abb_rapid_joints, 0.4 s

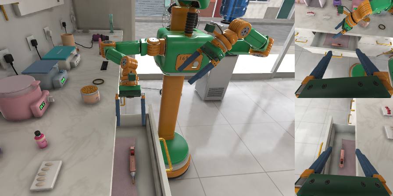R joints 79 87 -79 121 -118 56 43, 441 -304 868, 68 1 -73, 0 -100 -1, 80. L joints 106 20 -72 89 -66 69 -4, 359 -95 1022, 5 -70 -71, -98 -17 9, 80. Torso joints 679. Camera 900 -309 1287, -82 11 -56, 11 99 4
T_ROB_R: MoveAbsJ [78.9,87.0,-79.0,121.3,-118.0,55.6,43.0], vmax, fine, tool0;
T_ROB_R: g_MoveTo 80.0;
T_ROB_L: MoveAbsJ [105.7,20.2,-72.3,88.7,-65.7,68.9,-4.2], vmax, fine, tool0;
T_ROB_L: g_MoveTo 80.0;
Set_torso [679.1];

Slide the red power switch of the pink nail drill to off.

Stop;
